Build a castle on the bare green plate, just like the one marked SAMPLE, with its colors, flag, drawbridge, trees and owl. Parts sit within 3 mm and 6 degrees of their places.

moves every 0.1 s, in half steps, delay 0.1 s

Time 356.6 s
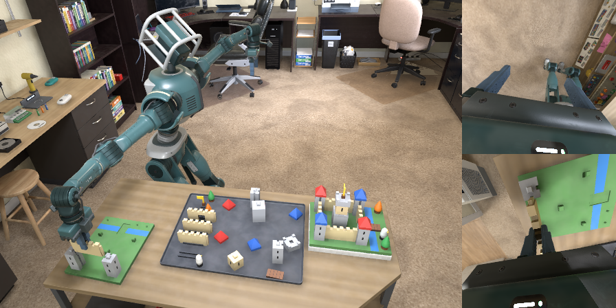C535 R363720442498600500527501596011e374678515 L523678700500600500475500403110e484656756

R498506498
R500510498
R500512500
R500512500
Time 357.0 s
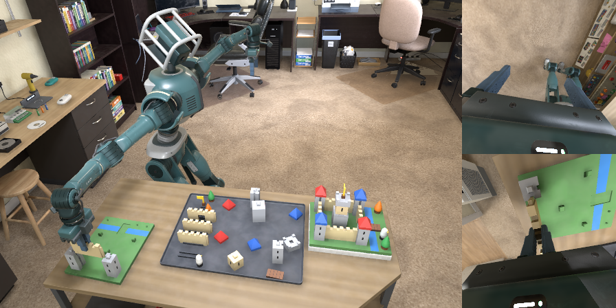C535 R363722441498600500527500596011e374678514 L523678700500600500475500403110e484656756

R500508500
hold
hold
hold
R500516500e502514502
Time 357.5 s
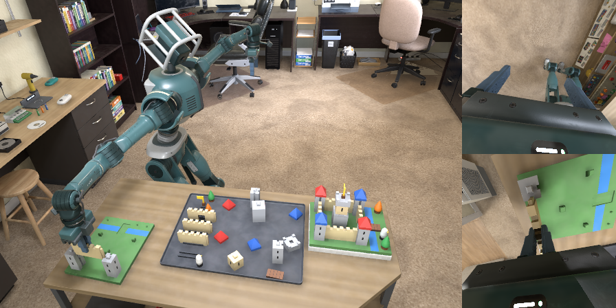C535 R363723441498600500527501596011e374679515 L523678700500600500475500403110e484656756

R500534500e501522504
R500546500e501524506
R500550500
R500550500
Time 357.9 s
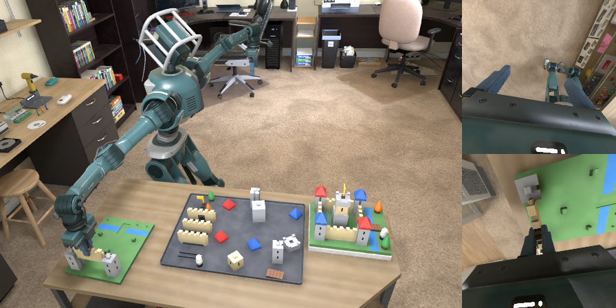C535 R363729441498600500527500596011e374682515 L523678700500600500475500403110e484656755

R500546498498500500500
R500536498
R500526500
R500516500
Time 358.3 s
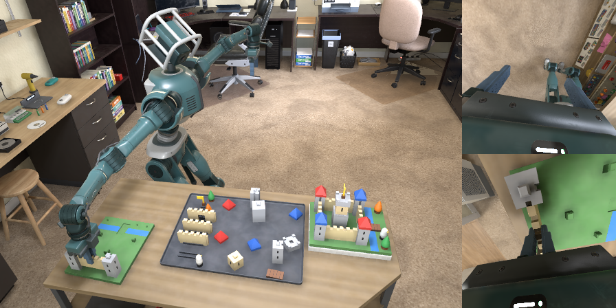C535 R363739441498600500527501596011e375686516 L523678700500600500475500403110e484656756

R500510500
hold
hold
hold
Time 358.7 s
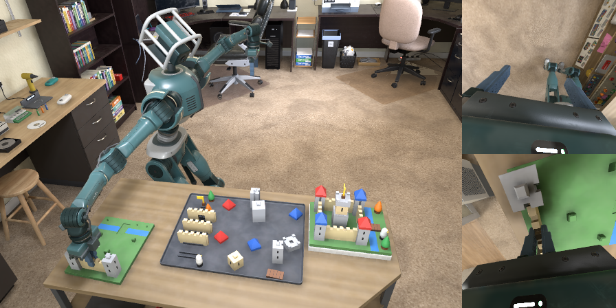C535 R363741441498600500527501596011e375687516 L523678700500600500475500403110e484656756

R500500500500500500510
hold
hold
hold
R500490500
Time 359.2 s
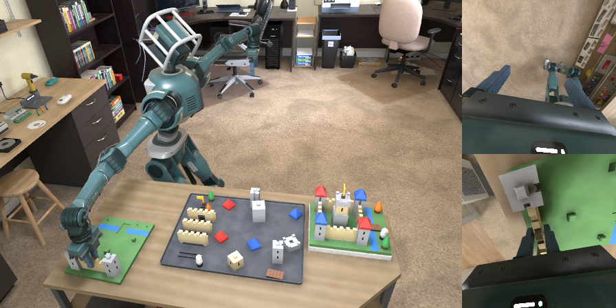C535 R363741441498600500527501596021e375687516 L523678700500600500475500403110e484656756

R500474500
R500450500
R500430500
R500426500
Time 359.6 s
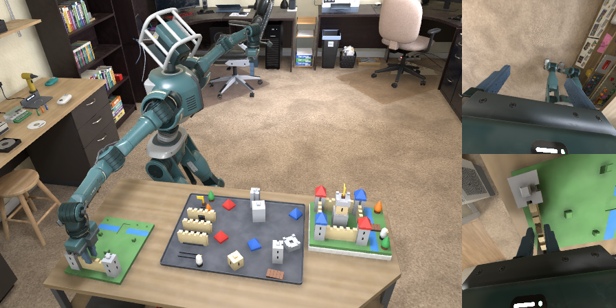C535 R363734441498600499527501596021e374685516 L523678700500600500475500403110e484656756

R500440502
R500462502
R500484500
hold
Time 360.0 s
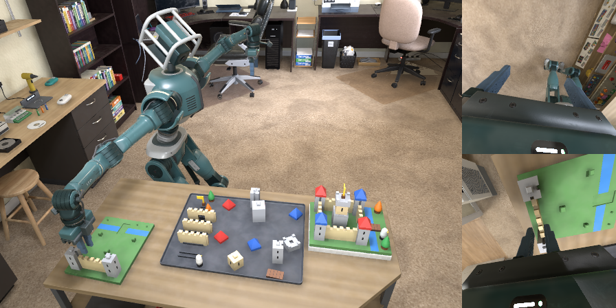C535 R363723441498600499527501596021e373679515 L523678700500600500475500403110e484656756

hold
hold
B506501500
B518503499
B531506498
